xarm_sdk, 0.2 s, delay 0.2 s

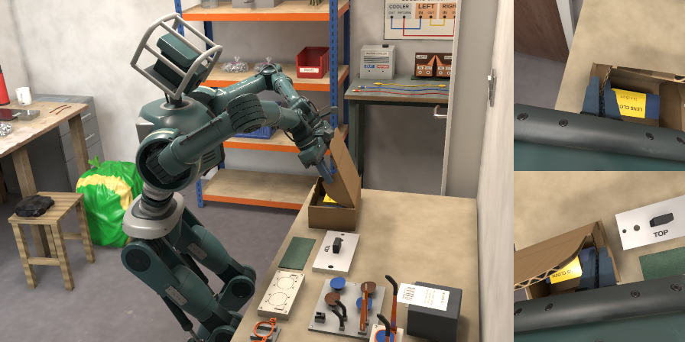R 498 -60 170, 48 -9 -87, -22 -98 -2, 3. L 531 141 160, 64 -12 -76, -17 -99 1, 4. Base. Camera 541 -1666 940, -15 90 -42, 99 14 -6
right.set_servo_cartesian([498.0, -59.7, 169.7, -178.8, -29.3, -13.0])
right.set_gripper_position(21)
left.set_servo_cartesian([531.3, 140.6, 159.9, 179.4, -40.8, -9.3])
left.set_gripper_position(30)
base.move(0.0, 0.0, 0.0)

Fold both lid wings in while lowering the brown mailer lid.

right.set_servo_cartesian([489.0, -48.7, 156.8, -171.8, -36.1, -26.2])
right.set_gripper_position(34)
left.set_servo_cartesian([518.8, 132.8, 143.4, 170.4, -46.8, 6.5])
left.set_gripper_position(37)
base.move(0.1, 0.0, 0.0)
